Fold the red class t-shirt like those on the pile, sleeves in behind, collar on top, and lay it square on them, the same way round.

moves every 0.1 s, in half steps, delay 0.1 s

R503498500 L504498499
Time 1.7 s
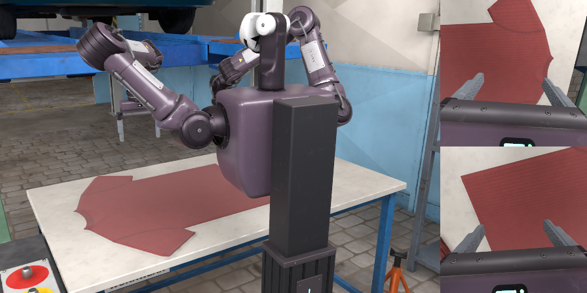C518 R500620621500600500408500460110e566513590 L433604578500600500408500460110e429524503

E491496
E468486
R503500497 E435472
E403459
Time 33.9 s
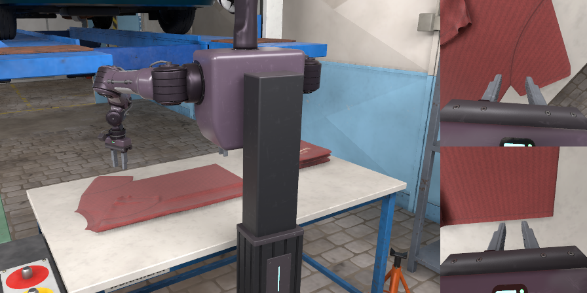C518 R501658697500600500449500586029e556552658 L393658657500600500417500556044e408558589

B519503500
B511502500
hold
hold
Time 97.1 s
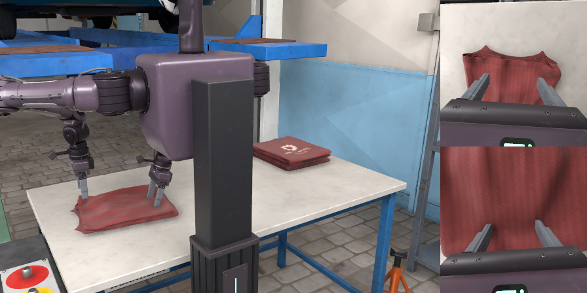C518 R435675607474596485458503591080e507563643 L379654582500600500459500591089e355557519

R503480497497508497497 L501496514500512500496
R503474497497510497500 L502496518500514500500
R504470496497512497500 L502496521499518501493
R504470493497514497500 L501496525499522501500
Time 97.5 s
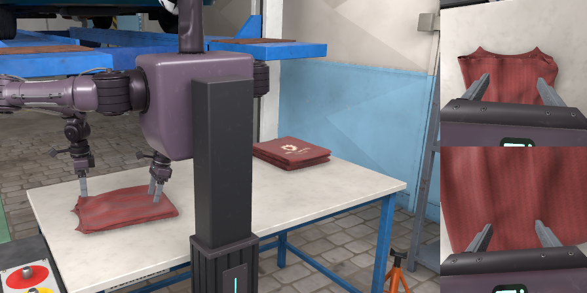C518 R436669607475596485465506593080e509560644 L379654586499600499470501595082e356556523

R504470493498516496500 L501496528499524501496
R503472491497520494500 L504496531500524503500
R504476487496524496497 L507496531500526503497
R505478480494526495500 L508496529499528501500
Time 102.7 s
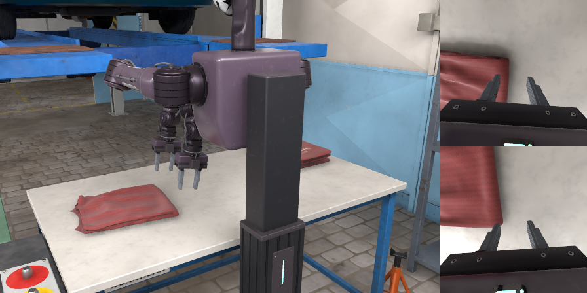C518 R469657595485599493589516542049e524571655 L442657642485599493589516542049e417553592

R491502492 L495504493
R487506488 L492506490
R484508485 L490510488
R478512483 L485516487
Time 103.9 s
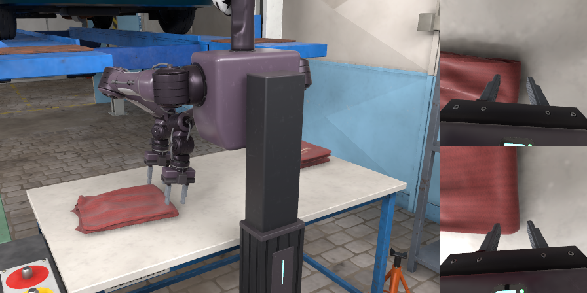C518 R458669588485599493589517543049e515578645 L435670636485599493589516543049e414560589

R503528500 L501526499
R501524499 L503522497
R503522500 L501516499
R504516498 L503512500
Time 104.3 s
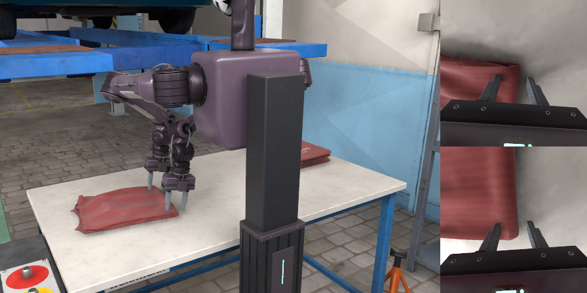C518 R458676588485599493589517543049e515581644 L434676636485599493589516543049e415563590

R503512500 L503510500
hold
hold
R500504497499498501496 L500502497500500503496
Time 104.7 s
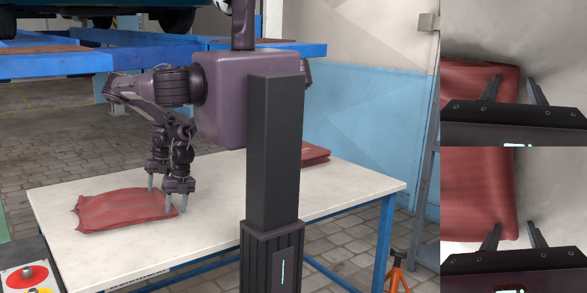C518 R458677588485599493589517543049e515582644 L435677636485599493589517543049e416564590

R497504497497500503491 L497502497499500504491
R496504496497500506500 L496502496496500504500
R493502496497500506490 L496502496497500506492
R496502496497500506500 L494502495497500506500
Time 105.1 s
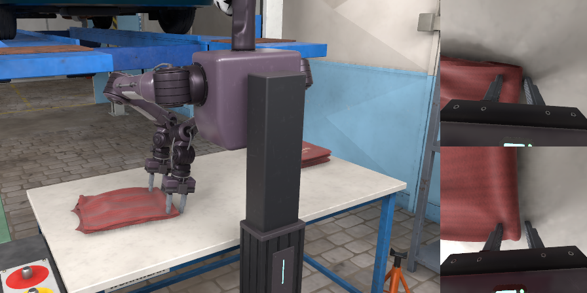C518 R457677588482598492588520543035e516582645 L434677636482598491588520542036e417564591

R496502496497500506495 L494502495497500506494
R496502496496500507500 L493502493496500507500
R496502496496500507495 L494502495496500507495
R494502495496500507500 L494502495496500507500
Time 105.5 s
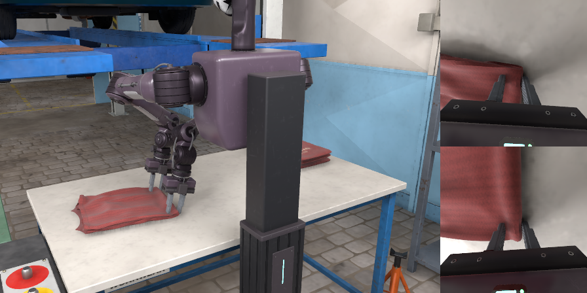C518 R456677587477597489587526542026e518583646 L433677636477597489587526542026e419564593

R497502497496500507496 L494502495498500509496
R496502496496500510500 L493502493496500510500
R497502494496500510495 L494502495495500512495
R495504493494500513500 L493502493494500513500
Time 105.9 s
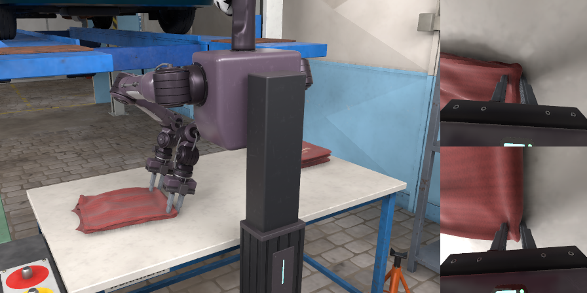C518 R455676587471595486585532541018e522583648 L432677635471595486585532541018e423565595

R497502494494500513491 L494502495494500513491
R496504496492500515491 L493502496492498515491
R496504496491500516494 L496502496492498517495
R498502496491500516495 L496502496492500517495
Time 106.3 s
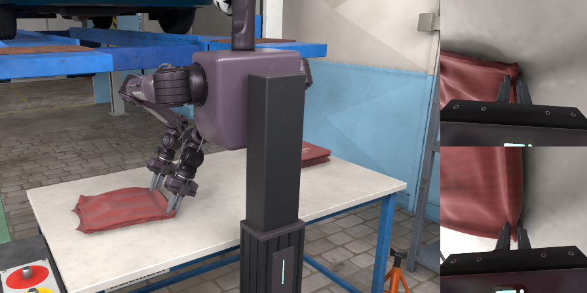C518 R454676586460590481581544539011e528585652 L431676635461590481581544540010e430567600

R498502496492500515495 L496502496492502515495
hold
L496504496500500503500
hold
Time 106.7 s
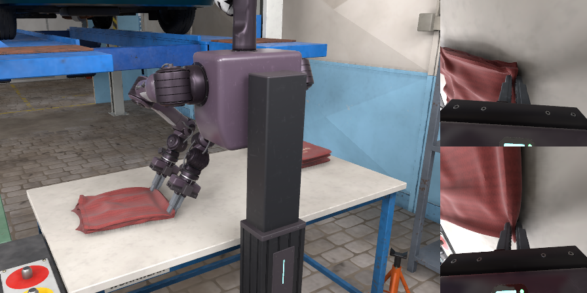C518 R454676586454586478578551537009e532586653 L431676635455586478578550537007e435569602

R500504497
L496502496
hold
hold
hold
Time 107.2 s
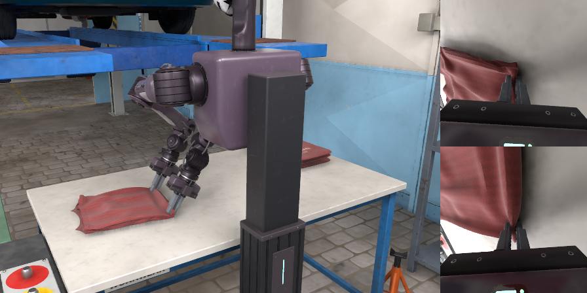C518 R454676586454586478578551537009e532586653 L431676635455586478578550537007e435569602

hold
R500500497 L494498495
R498496496501500499500 L494494495501500499500
R496490496503500497500 L494488495
R496484496503500497500 L496484496501500499500
R497480494503500497500e484484499 L496480496501498496500
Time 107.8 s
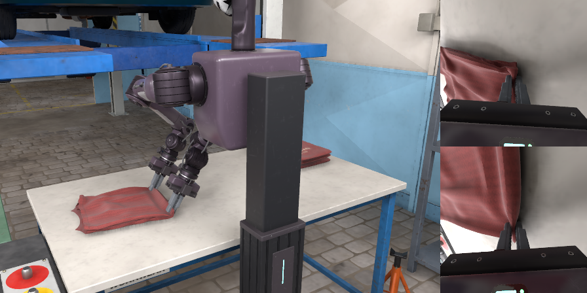C518 R453674586456587479579549538008e530585653 L430674634456587479579549538006e432567601

R497478494501498496500 L493474496503498494500
R494472495503498494500 L493470496
R493468496503500494500 L491468495503500497500
R493464496503500494500 L491464495504500493500e472464486
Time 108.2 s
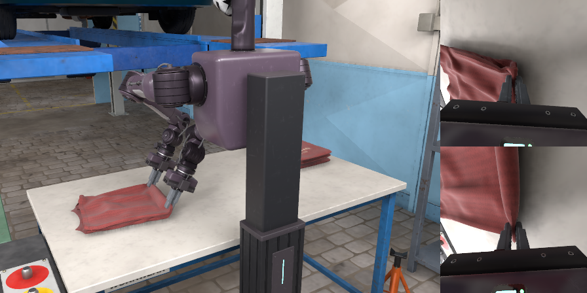C518 R452669585459589480580546539008e527581653 L428669634459589480580546539006e426562598

R493460496504498493500 L491460495504498493500e478456491
R493456496504498493500 L491456498504498493500e480450490
R494454497504498493500 L491452498504498493500e481448485
R496450499505498491500 L490450496504498493500e481448482
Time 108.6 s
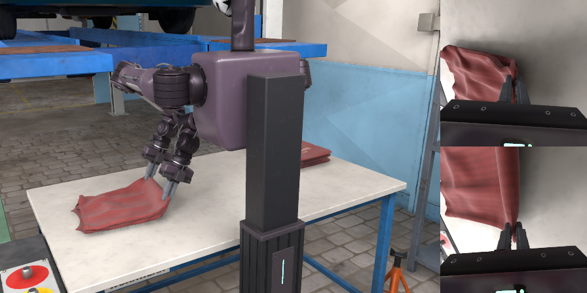C518 R450659585464592482582540541008e522575652 L426659633465592483582539541006e421550595

R496450499505498491500 L491450495502498491500e479456478
R493448499505496491500 L489446498504496490500e476460473
R496446499504496490500 L487446496505494491500
R497444500504494490500 L487444496505494491500
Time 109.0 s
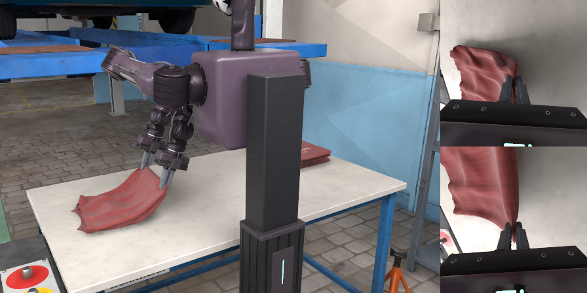C518 R448647585471595485584532544008e516568650 L423648632472595485583532545006e415541588

R497444503505494491500 L489442498505494491500e483460471
R497444503505494491500e480452490 L489442501505494491500e490452472
R500444506505494491500e478432488 L489444501505494491500e490462472
R502444507505492491500e482424487 L490446499505494491500e494486486
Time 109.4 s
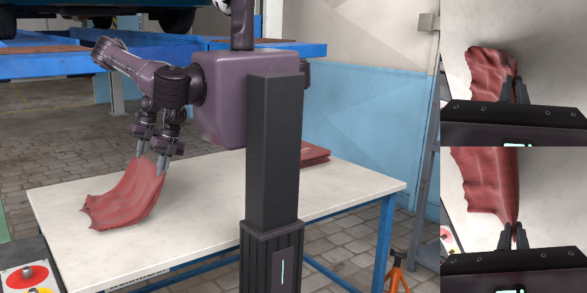C518 R447635586478597487583525549008e511557647 L419635632479597488583524550006e411531581

R503446508507492490500e487426485 L490446499505492491500e486480471
R505448510507492490500e492430485 L490446502505492491500
R505448513505492491500e498430485 L493446505505490491500
R509446517505490491500e505424483 L495446506507490493500e498474479
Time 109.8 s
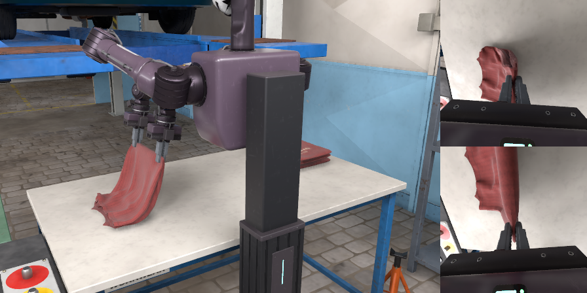C518 R447625588485598490582517555008e509540644 L417625633485598490582518554006e408526574

R512446519505488491500e510418480 L493446507507488493500e503468479
R515446522507486493500e513426480 L495446509507488493500e503474481
R515446525508486491500e515442484 L495446509507486493500
R515450528507486490500e515446481 L493450510507484490500
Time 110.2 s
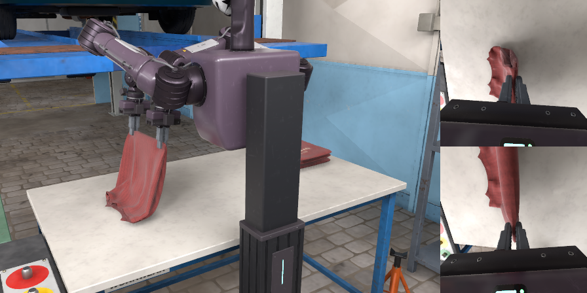C518 R450612594493600495576508564008e512524640 L415612635493600495577509564006e408520568

R514454529505486491500e518446481 L495452512508484491500
R516456530507484493500e519452482 L495456512507484493500e504484490
R520462532510484492500e517454478 L496462510507484493500e508480491
R520468534510482492500e517454475 L499468510508484494500e504488490
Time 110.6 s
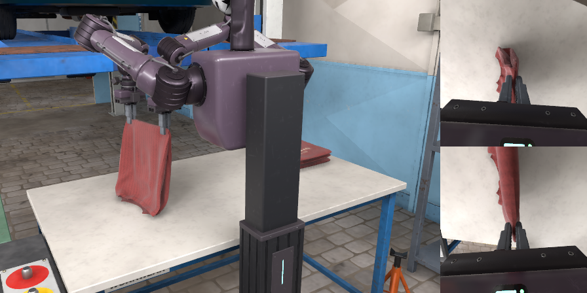C518 R452603599499600499570501572007e517513635 L413604637500600499570501572006e408517565

R520472534507482493500e516464479 L499470510508482494500
R520474537507482493500 L498474511508482494500
R522476541508480494500 L498476511508480494500
R523478546511478494500 L501478511508478494500
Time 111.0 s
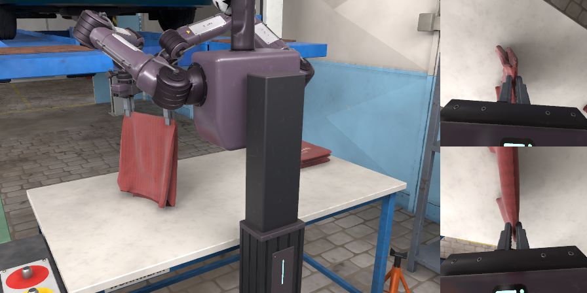C518 R456597608504600505559494581007e521506632 L412598640504600505559493580006e407516561

R525478547511478494500 L503478511510478495500
R526480551510478495500 L505478513510476495500
R528480553510476495500 L506480511510476495500
R528482555510474495500 L508482512510476495500
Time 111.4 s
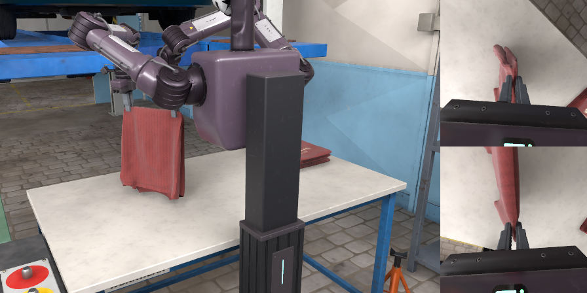C518 R461593619507599513544485589007e526501631 L412593643507599513543485589006e405517558

R525484555508474497500 L508484512508474497500
R525486555508476497500 L509486511510474498500
R524486557511474497500 L512486511510474498500
R522488558511474497500 L512486511510474498500
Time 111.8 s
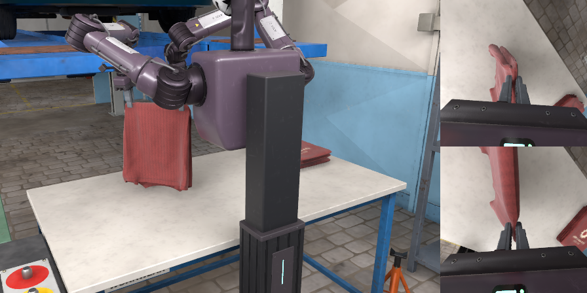C518 R466590632506598521525478594007e533497631 L413590646506597522525478594006e403519556

R522490558510476498500 L512488511510474498500
R520490559511476499500e527488500 L513492512510476498500
R518492557511476499500e526490502 L515492513511476499500
R517494556511476499500e525500514 L515492513511476499500
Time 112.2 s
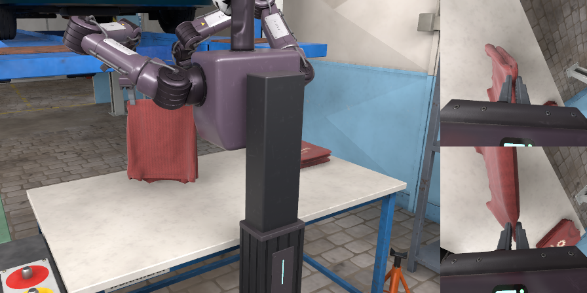C518 R470588647502595531504469595007e540494632 L416588649502595531504469595006e402520554

R517494556510476501500 L516494512510476501500
R514494559510476501500 L518496513510476501500
R514494559510476501500 L519494515510476501500e505496510
R513494557510476501500 L518494513510476501500e508492512
